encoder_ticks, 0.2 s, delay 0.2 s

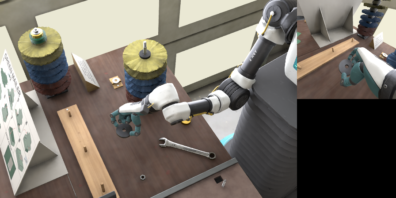R joints 32 -5 90 -28 -76 73, 629 -257 86, 45 21 -87, 42 -91 0, 32, tips 16 14 109, 16 79 108, 6 45 64, -10 43 58, -22 42 52. Torso joints 271. Base. Camera 942 383 1242, -32 -49 -81, -83 55 0
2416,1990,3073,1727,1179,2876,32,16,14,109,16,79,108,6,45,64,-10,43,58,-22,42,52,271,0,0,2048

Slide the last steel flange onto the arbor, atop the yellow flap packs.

2497,2021,3230,1903,997,2645,17,17,34,105,19,61,102,6,45,63,-10,43,56,-21,42,52,271,0,0,2048
